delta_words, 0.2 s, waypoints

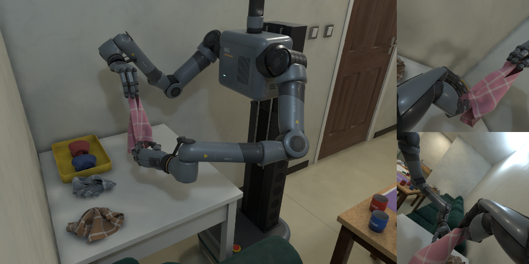R -230 346 982, 25 87 -42, 47 -48 -74, 0, tips 9 46 121, 23 44 122, 6 56 129, -13 48 121. L -188 515 905, -27 9 96, 96 1 27, 14, tips 18 -32 122, 25 -62 123, 6 -64 124, -14 -66 121. Base. Camera 1477, 0 46 89, 100 0 0

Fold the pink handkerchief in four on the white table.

R down 1t513532482i499482490m500480489r500501500 L left 6 up 5 away 14 cw 5 close 9t501490497i500506498m500503499r500500500 B500500500
